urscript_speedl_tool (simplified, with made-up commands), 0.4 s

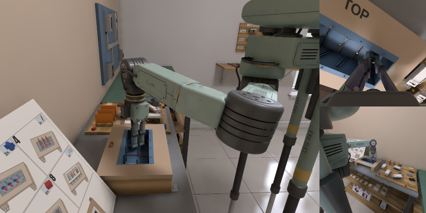R -72 366 605, 0 100 0, -54 0 84, 8. Base. Camera 405, 1 37 93, 100 -2 0

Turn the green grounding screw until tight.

speedl(in_tool([-0.004, 0.011, 0.000, 0.00, 0.00, 1.93]), a=5)
rq_move(237)
set_base([0.000, 0.000, 0.000])
